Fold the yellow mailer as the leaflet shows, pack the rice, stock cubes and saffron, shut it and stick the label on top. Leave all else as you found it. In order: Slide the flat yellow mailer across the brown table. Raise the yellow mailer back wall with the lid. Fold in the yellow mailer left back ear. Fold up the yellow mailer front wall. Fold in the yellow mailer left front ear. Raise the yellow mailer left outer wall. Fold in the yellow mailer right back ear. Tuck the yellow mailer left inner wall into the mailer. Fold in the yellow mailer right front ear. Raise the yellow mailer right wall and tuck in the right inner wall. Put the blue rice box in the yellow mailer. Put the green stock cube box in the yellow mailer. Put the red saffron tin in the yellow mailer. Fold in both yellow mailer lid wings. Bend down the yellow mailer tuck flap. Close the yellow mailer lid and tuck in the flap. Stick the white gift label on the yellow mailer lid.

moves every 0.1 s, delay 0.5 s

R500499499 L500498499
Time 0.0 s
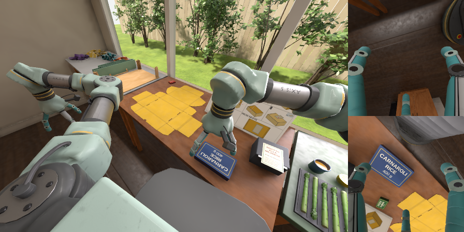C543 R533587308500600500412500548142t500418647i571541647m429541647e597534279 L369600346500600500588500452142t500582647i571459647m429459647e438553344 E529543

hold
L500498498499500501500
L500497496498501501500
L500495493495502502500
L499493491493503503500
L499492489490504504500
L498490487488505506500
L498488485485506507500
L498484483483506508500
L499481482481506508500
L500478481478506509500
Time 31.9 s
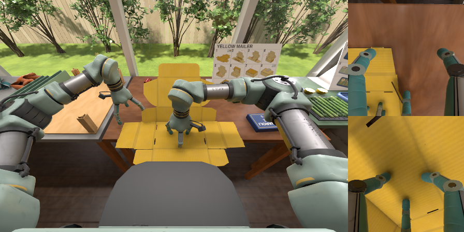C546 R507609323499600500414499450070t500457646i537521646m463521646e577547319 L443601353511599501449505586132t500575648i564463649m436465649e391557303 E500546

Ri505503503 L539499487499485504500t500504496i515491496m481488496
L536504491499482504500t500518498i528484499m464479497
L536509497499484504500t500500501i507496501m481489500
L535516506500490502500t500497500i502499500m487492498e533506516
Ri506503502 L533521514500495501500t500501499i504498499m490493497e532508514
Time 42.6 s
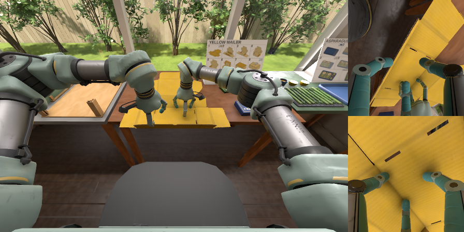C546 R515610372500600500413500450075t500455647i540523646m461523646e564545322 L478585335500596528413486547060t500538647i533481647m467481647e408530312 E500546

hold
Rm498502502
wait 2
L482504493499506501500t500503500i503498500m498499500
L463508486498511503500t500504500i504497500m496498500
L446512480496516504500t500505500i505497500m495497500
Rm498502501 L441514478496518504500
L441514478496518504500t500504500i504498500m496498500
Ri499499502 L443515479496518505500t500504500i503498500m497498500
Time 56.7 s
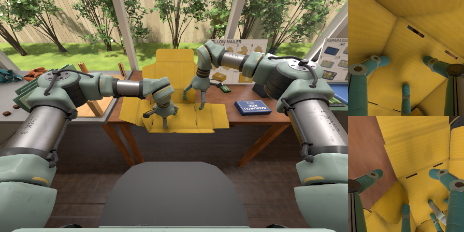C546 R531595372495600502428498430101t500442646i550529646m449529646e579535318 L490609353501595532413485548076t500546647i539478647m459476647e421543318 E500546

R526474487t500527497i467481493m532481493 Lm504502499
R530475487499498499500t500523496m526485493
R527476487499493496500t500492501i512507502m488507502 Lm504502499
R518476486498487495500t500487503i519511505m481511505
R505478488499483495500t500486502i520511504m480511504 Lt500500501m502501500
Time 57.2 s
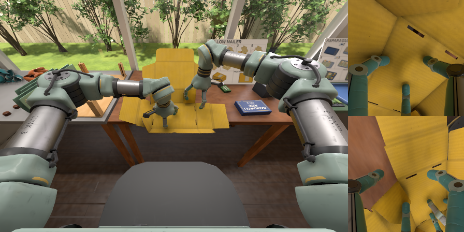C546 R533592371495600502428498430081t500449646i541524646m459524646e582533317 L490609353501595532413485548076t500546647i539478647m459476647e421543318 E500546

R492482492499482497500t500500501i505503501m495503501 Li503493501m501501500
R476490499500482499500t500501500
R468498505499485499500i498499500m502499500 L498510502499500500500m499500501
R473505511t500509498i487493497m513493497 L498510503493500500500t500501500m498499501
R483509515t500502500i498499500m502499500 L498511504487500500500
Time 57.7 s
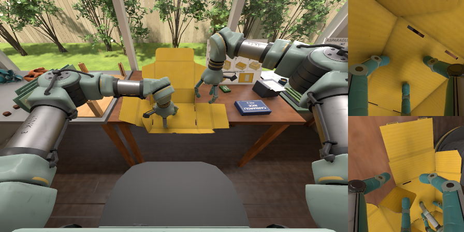C546 R542583366498600501434500425070t500455647i536521646m464521646e589527313 L489609353501595532413484548074t500546647i539478647m462478646e421542318 E500546

R493510518500499500500t500503500i497498500m503498500 L499511505482499500500m497499501
R496511518t500511498i488493497m512493497 L499512504481499500500t500501500i504495502
R497511518t500504500i498499500m502499500 L499515504480499500500m497499501
R497510516t500509498i489493497m511494497 L499517502483500500500m496499501
Rt500497501i505503502m495503502
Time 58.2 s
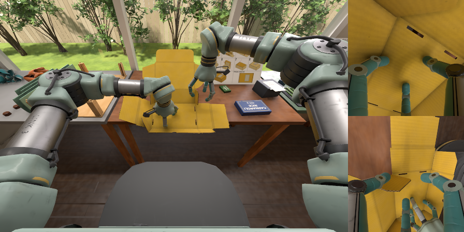C546 R533581367501600500451500413059t500460646i532518645m468518645e580524315 L490609354500596527414487549073t500545647i539476646m463478646e423542319 E500546

L499516499495500501500m495498501
L499515498
Lm494498501
hold
Li505495502m494497501
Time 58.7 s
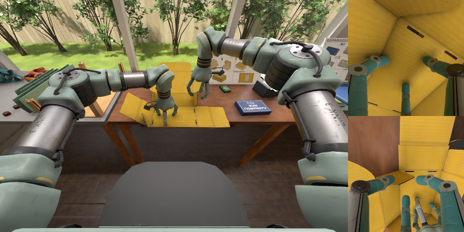C546 R532586374500600500452500412044t500468645i525514645m475515645e573527318 L489610355501600501413500550074t500546647i539477646m463478646e428543320 E500546

Lm493497501
R500500500
R500500501
Lm492496501
hold
Lm491496501
hold
Lt500499500i506496502m491496502
R500500499t500501500i498499500m502499500
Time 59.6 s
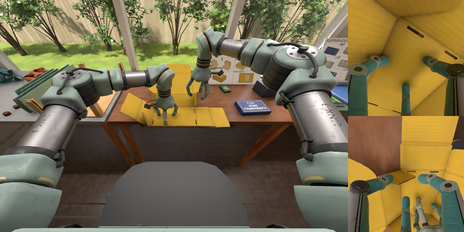C546 R532586375500600500452500413056t500464646i531518647m469518647e573527318 L490610355500600500413500550074t500546647i539477646m462478646e429543320 E500546

R500504494t500510500i491495500m509495500 Lm491496502
R502509487t500511500i490494500m510494500
R503514481t500511500i491495500m509495500
R504516478t500503499i495497498m505497498
R502519485t500500501i499499500m501499500 Lm490496501
R499522495t500502500i496498499m504498499
R497525505t500509497i489494496m511494496
R496525509t500501500i499500500m501500500 Li507496502
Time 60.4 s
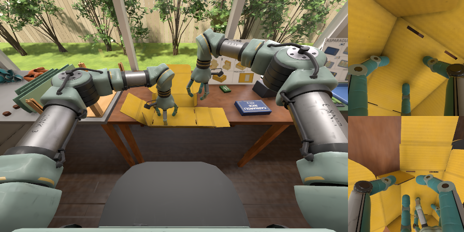C546 R532588373501600500452500412038t500473646i523514647m476514647e577528317 L490610355501600500413501550074t500546646i539477646m462478646e429543320 E500546

R497519508t500499501 Lm490495502
Ri506503503m494503503
Li507497503
Rt500502500i499499501m501499501
Rt500505500i496498500m504498500 Lm489495502
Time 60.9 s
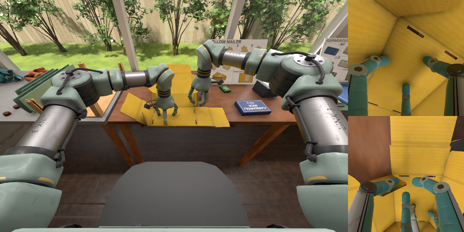C546 R532596369500600500452500413020t500480645i515509644m485509644e579534318 L489610355501600500413501550075t500546646i539477646m461477646e429543320 E500546

Rt500505500i495497500m505497500
Rt500505500i495497500m505497500
Rt500505500i495497500m505497500
Rt500505500i495497500m505497500
Rt500505500i495497500m505497500 Li508496502
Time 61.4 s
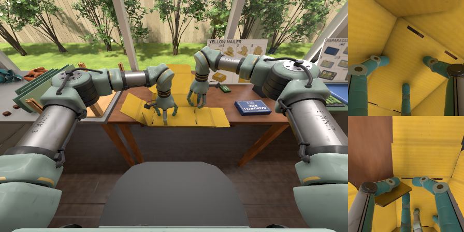C546 R532600371501600500452500413028t500478647i519511647m481511647e578535318 L490610355501600500413501550075t500546646i539477647m461478647e428543320 E500546

Rt500505500i495497500m505497500 Lm489494501
Rt500505500i495497500m505497500
Rt500505500i495497500m501499500
Rt500506499i499499499
Rt500504499i496498498m505497498 Lt500499501i509496502
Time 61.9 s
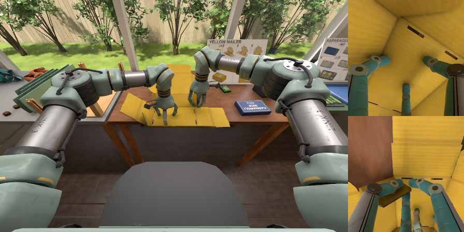C546 R532600371501600500452500413012t500486647i512507647m488507647e578535318 L490610355501600500413501550074t500546646i539477647m461478647e428544320 E500546

Rt500508495i489494493m513492493 Li509496501
Rt500513492i482490488m520488487 Lm488494501
Rt500516490i479488485m524486484 Lt500499500
R497502497500502500500 Li509497501
R494504494500506500500m523487484 Lm490495500
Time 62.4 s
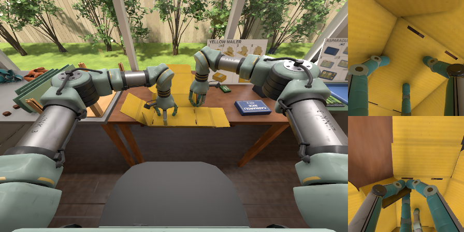C546 R532600371500600500452500413004t500491648i508504648m490506648e578535318 L490610355501600500413501550074t500546646i539477647m461478647e428544320 E500546

R492508491500509500500
R492510490500511500500
R492511490500511500500
R492512491500511500500
R492513492500510500500 Lm493497501
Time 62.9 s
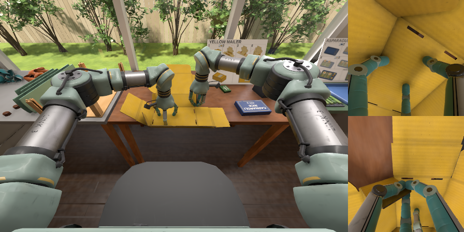C546 R532600371500600500451500413000t500492646i506502646m492504647e578536318 L489610355501600500413500550075t500545647i539477646m460477647e428543320 E500546

R493514494499510500500 Lm494497501
R495515495499510501500 Lm495498501
R497515496499511501500 Lm495498502
R499515497 Li509498502m496498502
R500514498500505500500 Lm496499502
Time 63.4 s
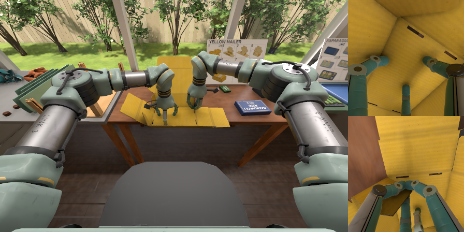C546 R528604367501600501438501421000t500493646i505502646m491504648e579539318 L489610355500600500413500549077t500545647i539477646m458476646e429543320 E500546

R500513499 Lm497499502
R500513500
R501516500 Lm498499501
R501519500 Lt500499500i509497503
R502520500 Lm499499501
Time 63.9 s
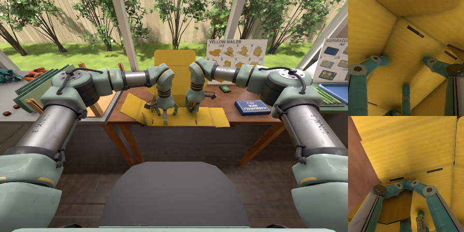C546 R527609365500600500428500430000t500493646i505502646m491504648e579543319 L490610355501600501413500549077t500545647i540477646m458476647e428544320 E500546

R502519500
Lm500499501
hold
Li510496502m501499501
hold
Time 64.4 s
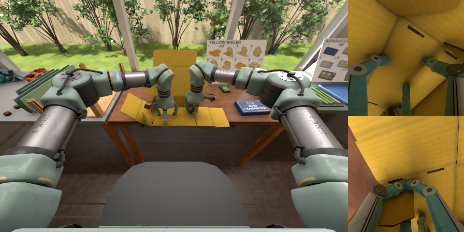C546 R526610366499600502427501431000t500493646i505502646m491503646e579544320 L490610356501600501413501550077t500546647i539478646m458477647e429544321 E500546

L498509498m502499501
L498494497t500499499i510495502m503499500
L498478497
L499462497m504499500
L500449498t500501500i498501499m501501499
L500446498i493503498
L494450494500500499500i502497498m501502499
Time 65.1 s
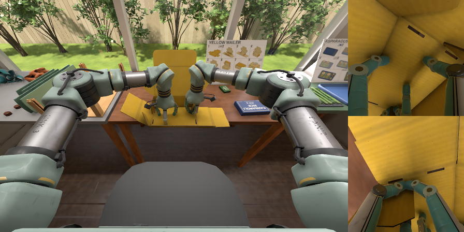C546 R526610366499600502427500431000t500493645i505502646m491504646e579544320 L490610356501600500413501550077t500545647i540478647m458477647e429544321 E500546

L478457485501498497500t500503501i497501499m497499500
L463465475502496495500t500505500i501499499m495497500
L451470468504494494500t500505500
L447477464504494493500t500506500i502499500m494497500
L446489461505494492500m496498500
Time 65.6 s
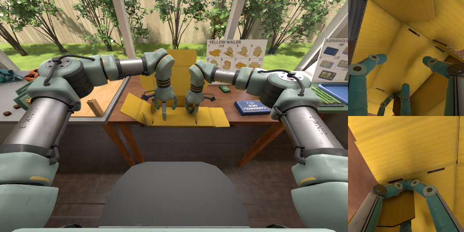C546 R526610366499600502427500431000t500493645i505502646m491504646e579543319 L489594354500600500413500550078t500545646i543476647m461477646e428535320 E500546

L447501458506495491500t500505500i504498500m495497500
L447510456506495490500m497498500
L447515459507495490500t500505500i505497500m495497500
L447521465507496490500
L448528474507496490500t500505500i505497500m495498500
